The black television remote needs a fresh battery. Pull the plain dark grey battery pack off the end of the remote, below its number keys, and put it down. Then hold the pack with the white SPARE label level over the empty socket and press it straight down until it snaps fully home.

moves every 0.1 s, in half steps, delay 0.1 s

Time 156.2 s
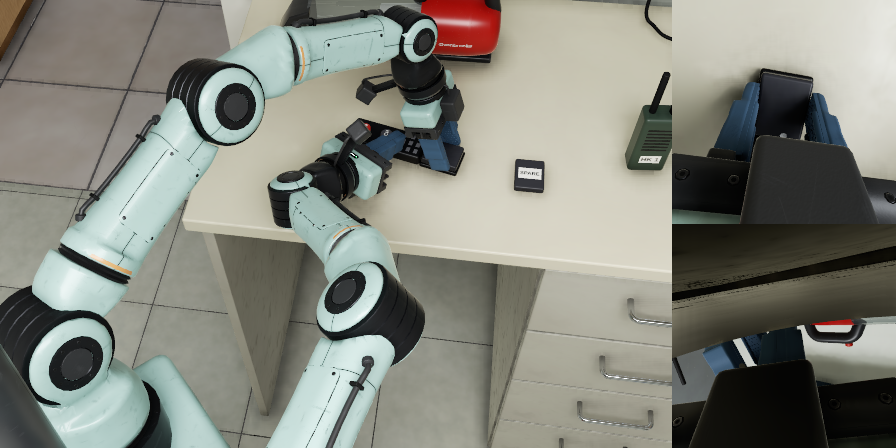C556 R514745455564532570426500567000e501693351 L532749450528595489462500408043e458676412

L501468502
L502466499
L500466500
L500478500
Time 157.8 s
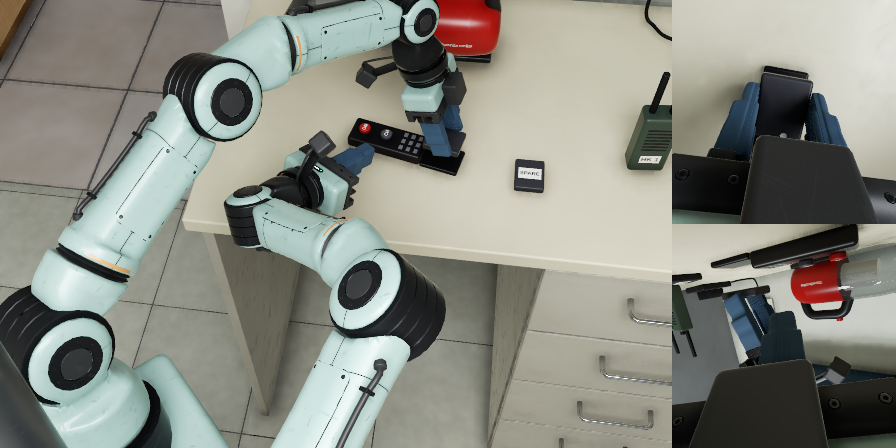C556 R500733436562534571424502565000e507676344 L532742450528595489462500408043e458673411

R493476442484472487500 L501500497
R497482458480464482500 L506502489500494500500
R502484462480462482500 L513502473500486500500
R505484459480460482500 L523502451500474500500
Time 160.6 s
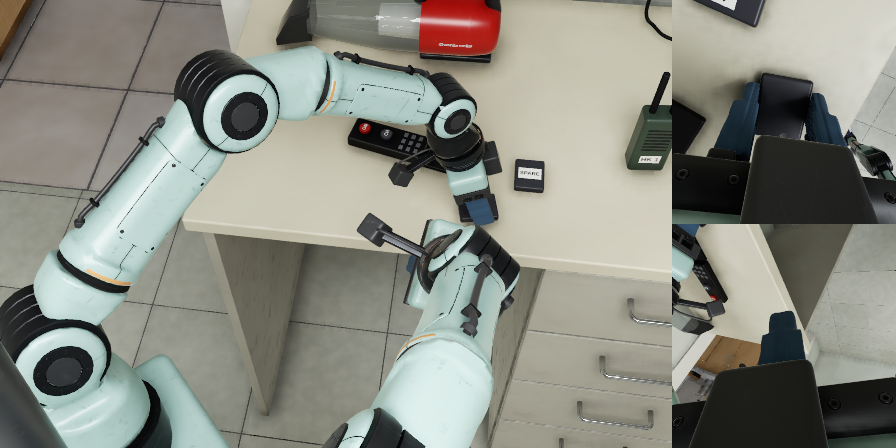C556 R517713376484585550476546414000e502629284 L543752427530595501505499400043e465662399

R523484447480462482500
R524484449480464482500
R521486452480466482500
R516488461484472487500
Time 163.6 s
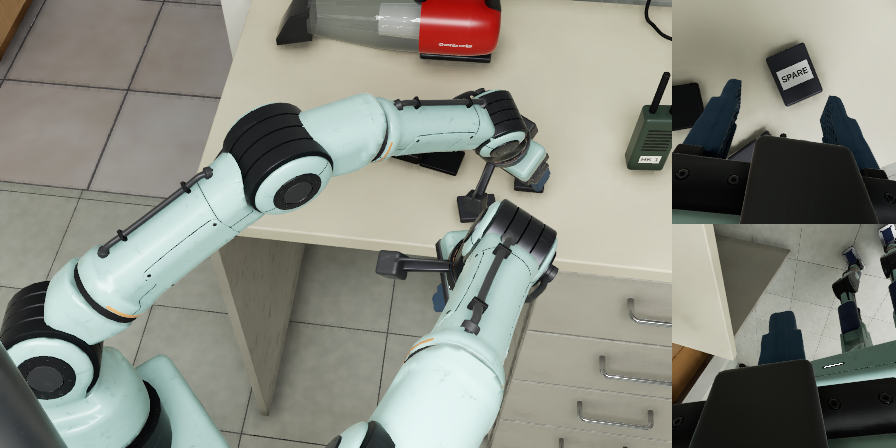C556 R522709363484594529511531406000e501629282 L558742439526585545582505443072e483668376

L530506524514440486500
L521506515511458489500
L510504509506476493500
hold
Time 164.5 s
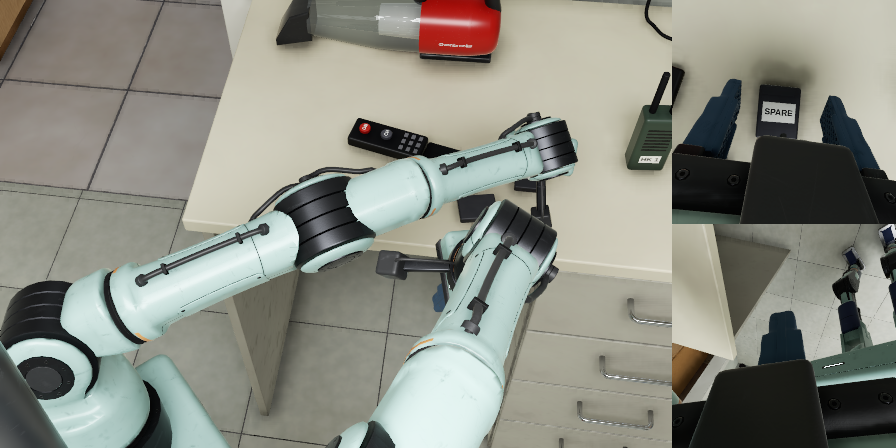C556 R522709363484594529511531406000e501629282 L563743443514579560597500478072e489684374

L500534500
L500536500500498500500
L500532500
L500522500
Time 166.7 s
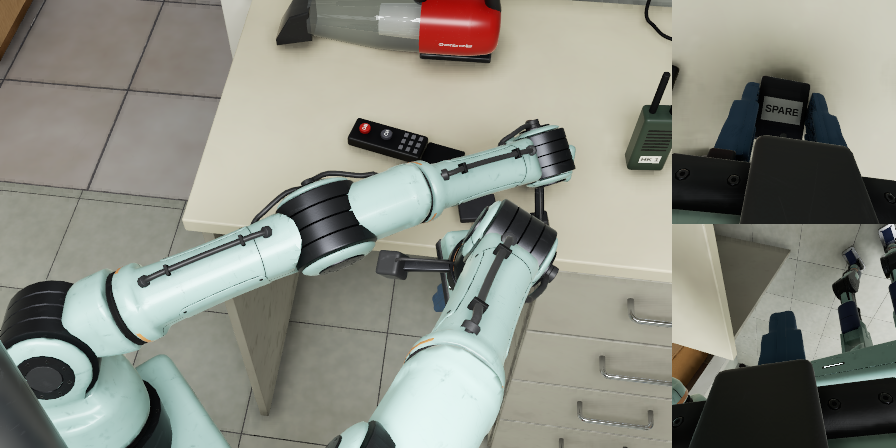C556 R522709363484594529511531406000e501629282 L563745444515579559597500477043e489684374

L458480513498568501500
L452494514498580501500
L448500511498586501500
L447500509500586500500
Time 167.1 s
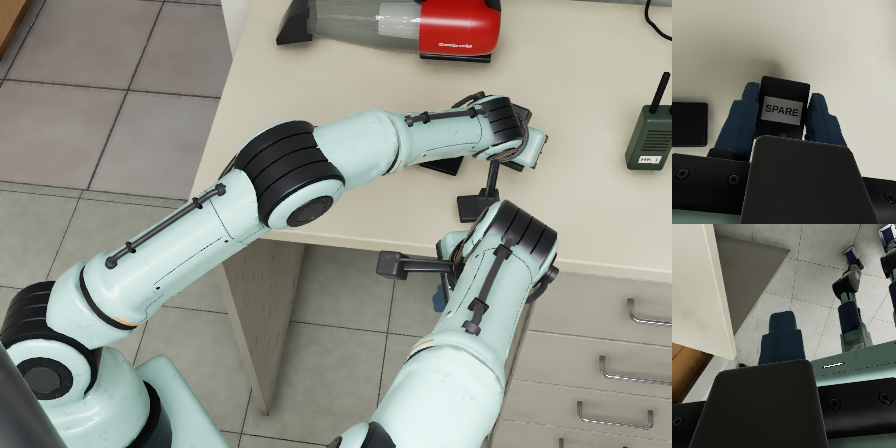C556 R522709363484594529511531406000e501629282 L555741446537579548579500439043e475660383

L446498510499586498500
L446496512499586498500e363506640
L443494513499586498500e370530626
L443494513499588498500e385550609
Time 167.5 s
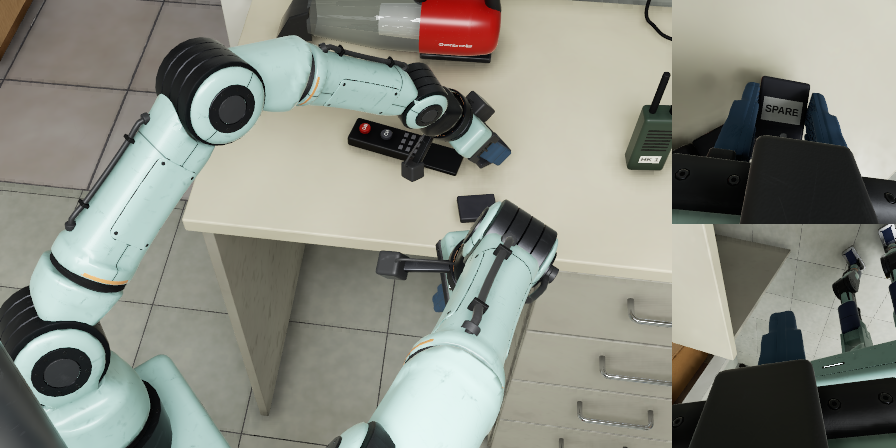C556 R522709363484594529511531406000e501629282 L546741448556580523538500408043e453658406

R502500499 L442498511499586498500
L447506509498586496500
L453514507498580496500
L467522505497564499500
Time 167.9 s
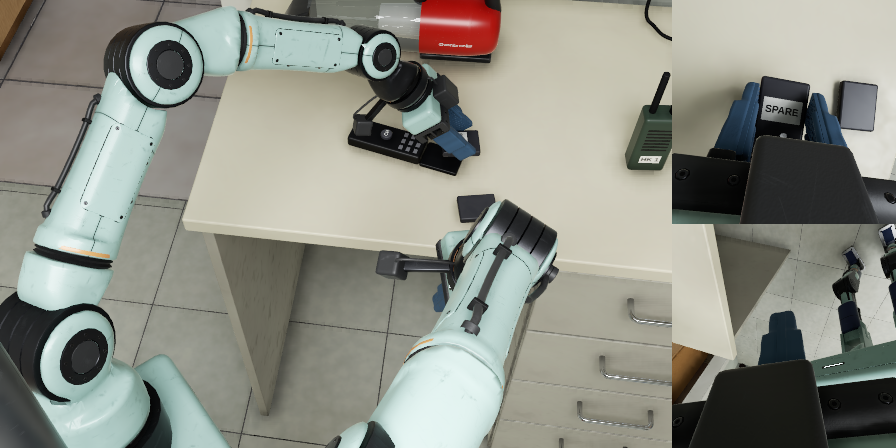C556 R523709363484594529511531406000e501629282 L536741449561579493488500401043e440670420

R500500500 L481522501499546498500
L493516499500526500500
hold
hold
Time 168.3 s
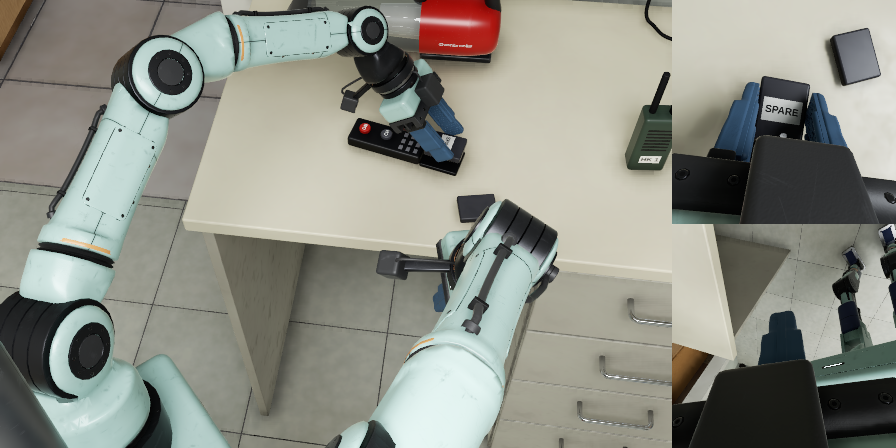C556 R523709363484594529511531406000e501629282 L533744450557579477462500407043e440678422

hold
hold
L498508501
L496514502
L496522500
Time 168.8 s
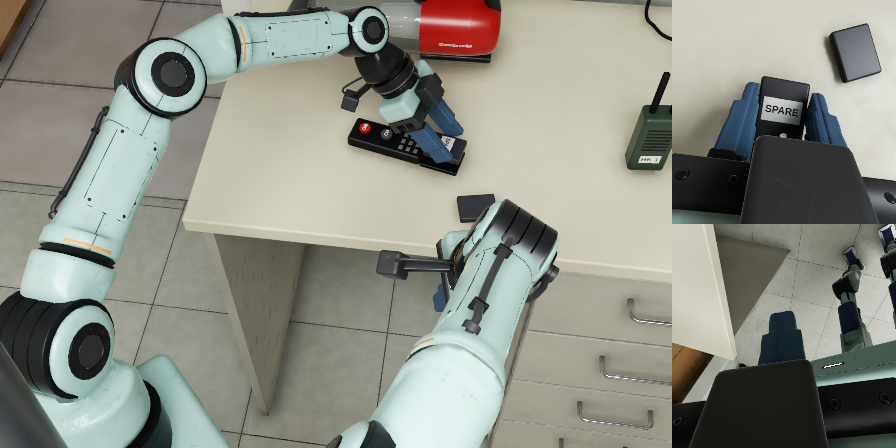C556 R523709363484594529511531406000e501629282 L533745450557579477462500408043e440678422

L498524501
L500526500
L502524499
L504520498
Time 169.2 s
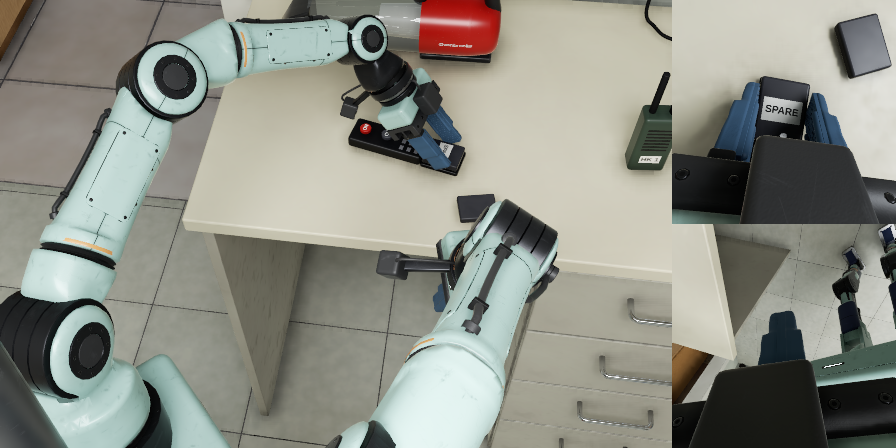C556 R522709363484594529511531406000e501629282 L533749450557579476462500408043e440680423

L506524498
L506526498
L506524498
L504516498
L502508499
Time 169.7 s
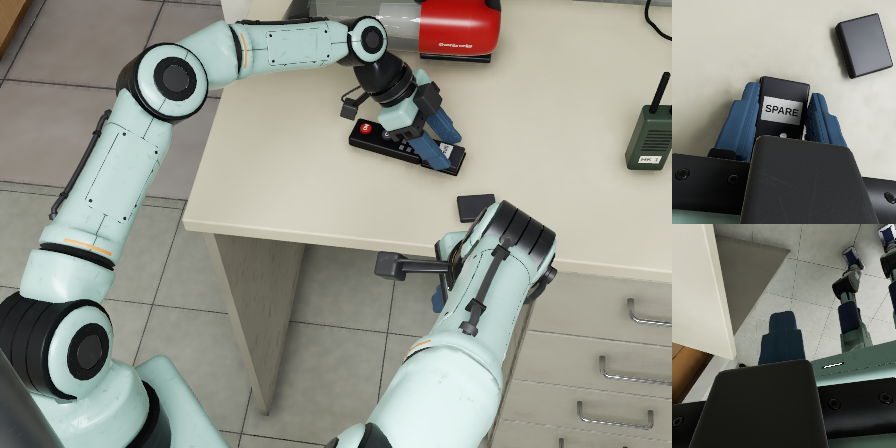C556 R522709363484594529511531406000e501629282 L533749450557579477462500408043e441680423

L500500500
L498492501
hold
L500490500
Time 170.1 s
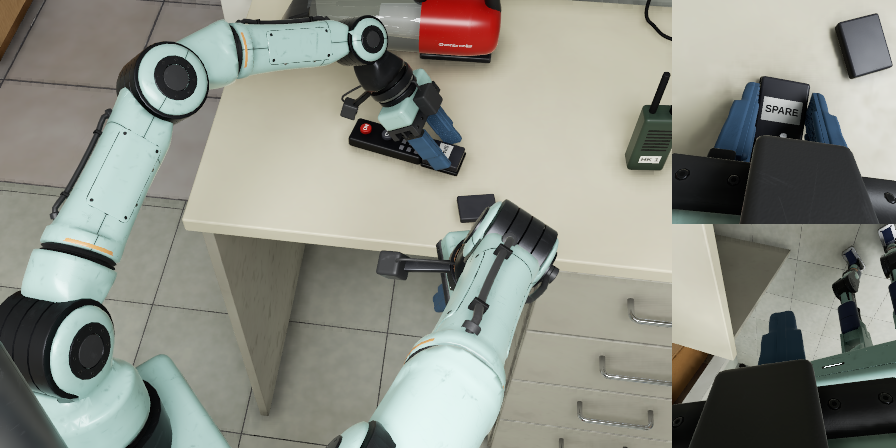C556 R523709363484594529511531406000e501629282 L532749450557579476462500408043e440680423

hold
hold
hold
hold
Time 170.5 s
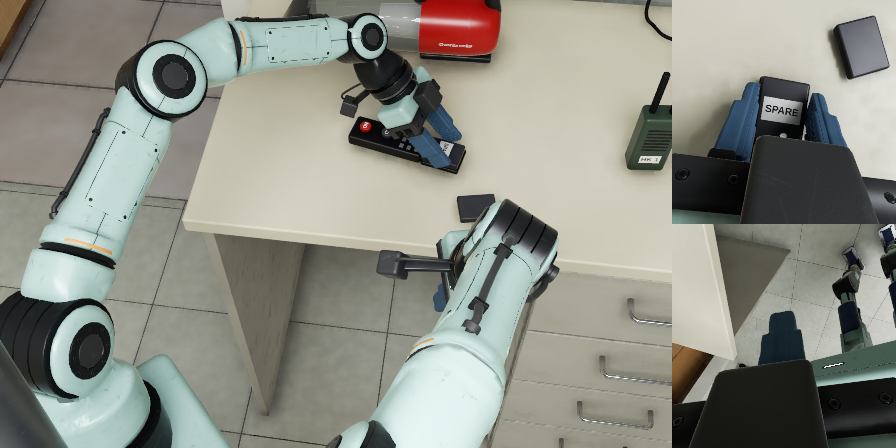C556 R523709363484594529511531406000e501629282 L533748450557579476462500408043e440679423

L498504501
L498508501
L500510500
L500506500500500500529
hold
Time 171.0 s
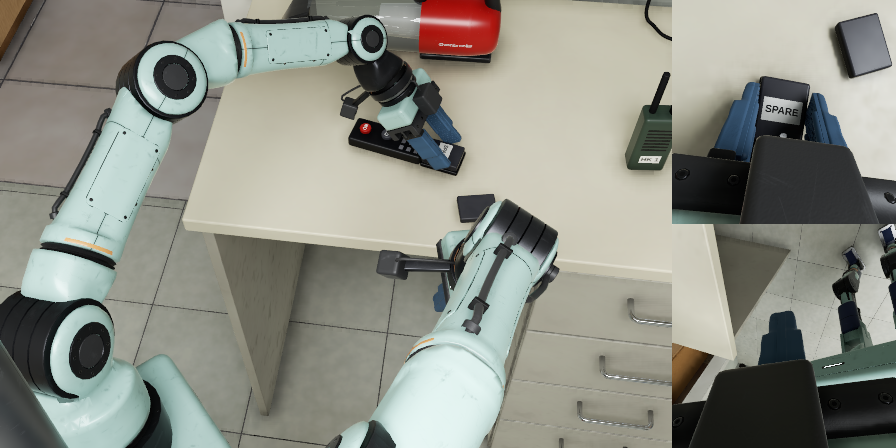C556 R523709363484594529511531406000e501629282 L533749450557579476462500408061e440680423

hold
hold
L500496500
L498478501
L493456503
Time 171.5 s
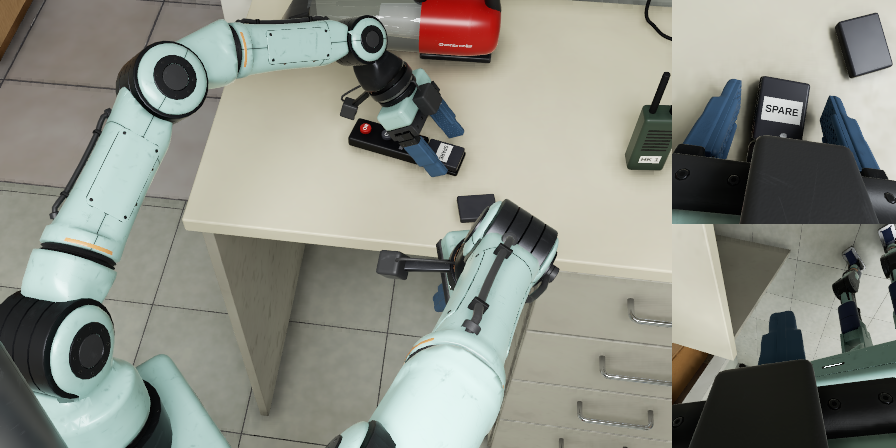C556 R523709363484594529511531406000e501629282 L532748450557579476462500408072e440679423

L470432511
L442416522
L419414534
L410422538
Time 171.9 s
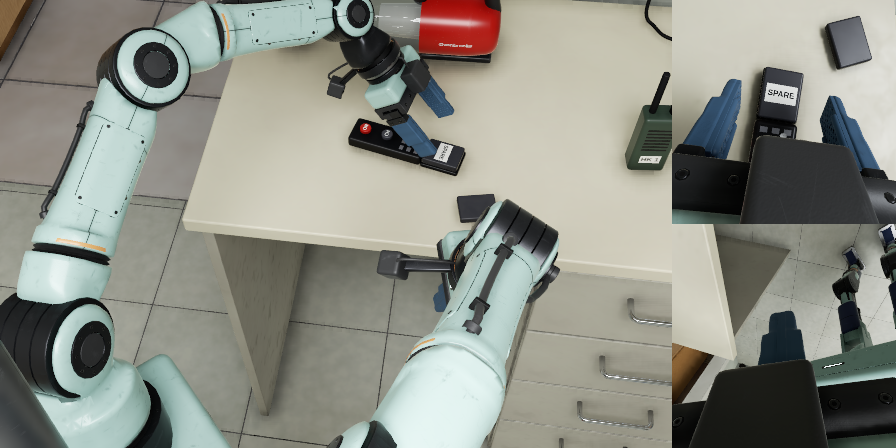C556 R523709363484594529511531406000e501629282 L524735453557579477462500407072e433671422

L423444532
L445460523
L470480511
L487492505
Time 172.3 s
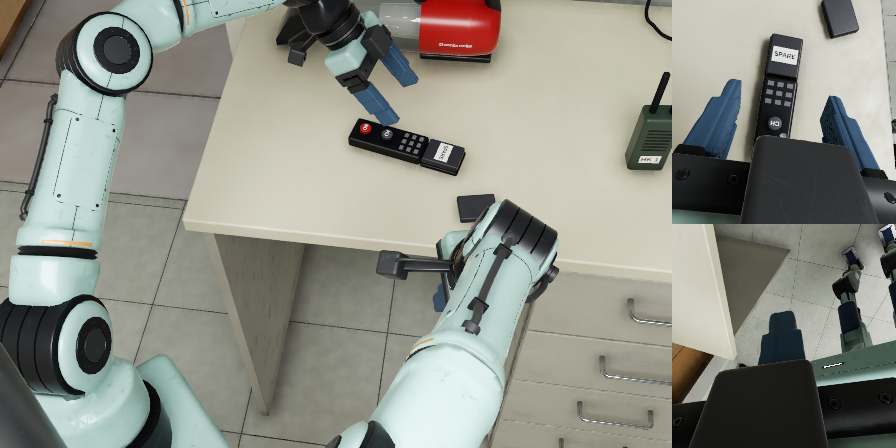C556 R523709363484594529511531406000e501629282 L514727458557579477462500408072e427667421

hold
hold
hold
L500500500
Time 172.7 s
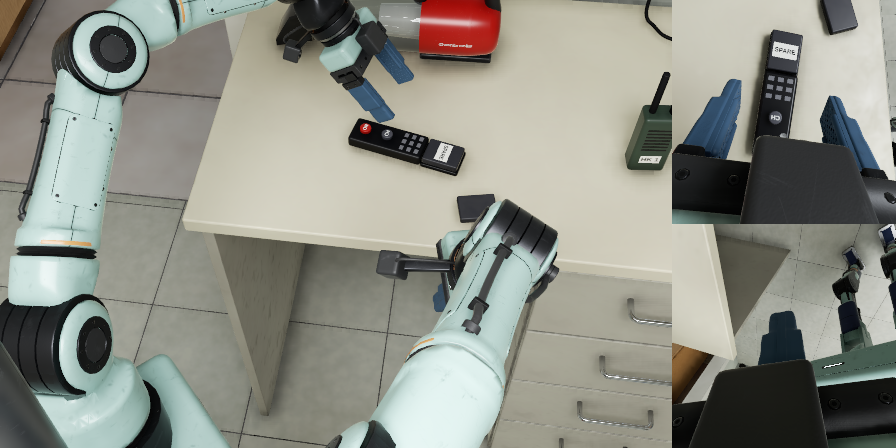C556 R523709363484594529511531406000e501629282 L513726458557579476462500408072e426666421

hold
hold
hold
hold
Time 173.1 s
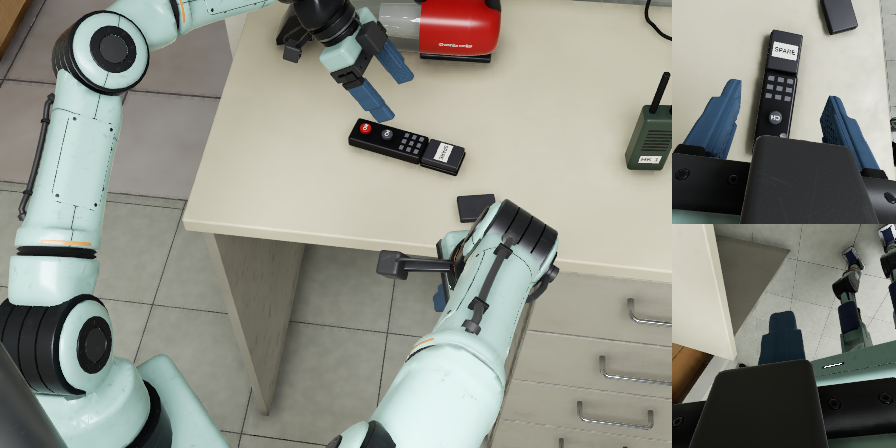C556 R523709363484594529511531406000e501629282 L513726458557579476462500408072e426666421

done
